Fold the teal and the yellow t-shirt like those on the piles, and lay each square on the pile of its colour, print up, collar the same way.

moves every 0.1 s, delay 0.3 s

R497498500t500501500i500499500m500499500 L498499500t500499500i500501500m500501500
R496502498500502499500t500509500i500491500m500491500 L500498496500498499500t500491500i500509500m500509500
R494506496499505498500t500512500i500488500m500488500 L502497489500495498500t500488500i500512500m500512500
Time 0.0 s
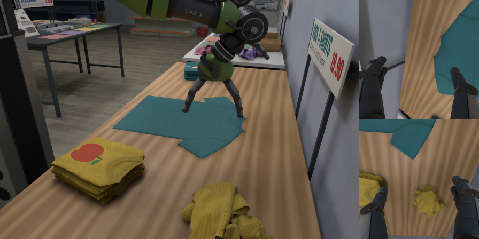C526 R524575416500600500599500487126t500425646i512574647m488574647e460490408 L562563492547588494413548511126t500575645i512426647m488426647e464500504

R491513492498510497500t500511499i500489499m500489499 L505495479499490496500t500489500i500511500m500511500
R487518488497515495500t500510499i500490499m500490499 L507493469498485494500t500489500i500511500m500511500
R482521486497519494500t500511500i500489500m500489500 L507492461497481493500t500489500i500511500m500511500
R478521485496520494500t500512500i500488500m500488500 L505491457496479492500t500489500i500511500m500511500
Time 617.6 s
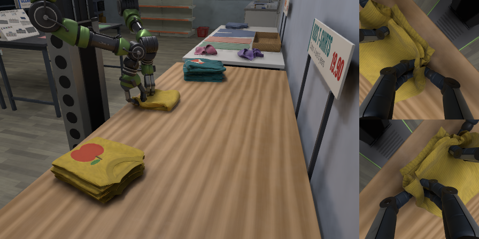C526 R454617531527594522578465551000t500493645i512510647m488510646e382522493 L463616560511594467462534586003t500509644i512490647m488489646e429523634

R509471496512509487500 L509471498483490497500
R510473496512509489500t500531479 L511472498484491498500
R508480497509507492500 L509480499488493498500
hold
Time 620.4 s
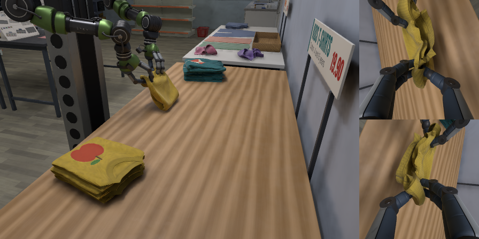C526 R468588526562571534573432508000t500493644i512510647m488511646e363515502 L476588556534571438443568546002t500508644i512490647m488488646e410516642

R527471492510512495500 L528471492489488502500
R528471492510512495500 L528472491489488502500
R527472492510512495500 L528472491489488501500
R527471492510512495500 L527471491489489501500
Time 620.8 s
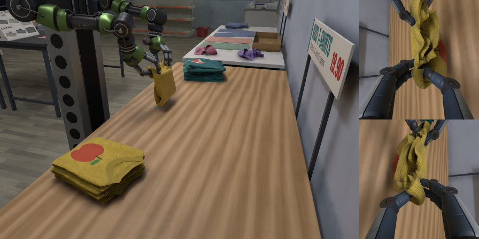C526 R477578524570563532569429490000t500493644i512510647m488511647e365516508 L485578553541564435436571529002t500508643i512490647m488488646e407517637

R526469492510511496500 L526470492490490501500
R523467493509509496500 L524467493491491501500
R521466493507508497500 L521465494492492501500
R519464494505507497500 L519464494493493501500
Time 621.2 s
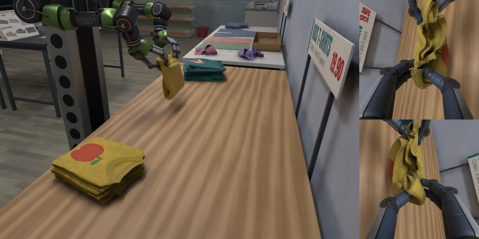C526 R486569521577556529563427473000t500494644i512510647m488511647e369518511 L495569550548556433432572512002t500508643i512490647m488488646e407518632

R517464495504506497500 L516464495494494501500
R512468496503505498500 L513468496496495500500
R509474497502503498500 L509474497
R505484499 L505484499499498500500
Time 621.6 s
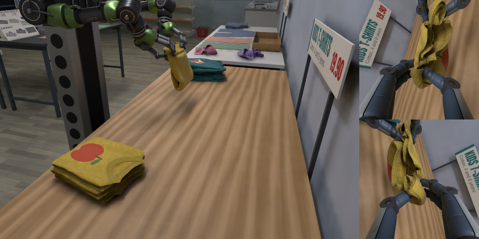C526 R493557519581552526558428463000t500494644i512510647m488511647e373519511 L501557548553552433431572501001t500508643i512490647m488488646e409520629

R502492500
R500497500 L500497500
hold
hold
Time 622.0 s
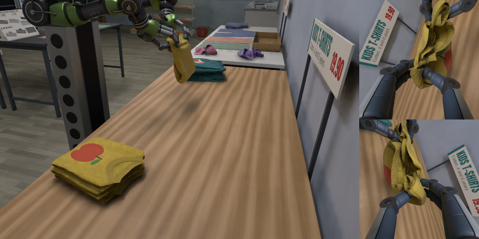C526 R495551518583550525556427460000t500494644i512510647m488511647e375520511 L504551548555550434431572497001t500507643i512490647m488488646e411520628

hold
hold
hold
hold
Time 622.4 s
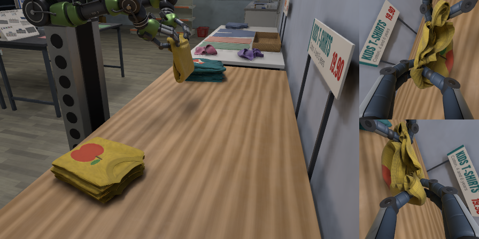C526 R495550518583550525556427460000t500494644i512510647m488511647e375520511 L504550548555550433431572497001t500507643i512490647m488488646e411520628

hold
hold
hold
hold
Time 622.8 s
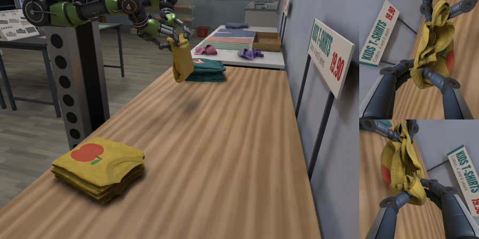C526 R495550518583550525556427460000t500494644i512510647m488511647e375520511 L504550548555550433431572497001t500507643i512490647m488488646e411520628

hold
hold
hold
hold
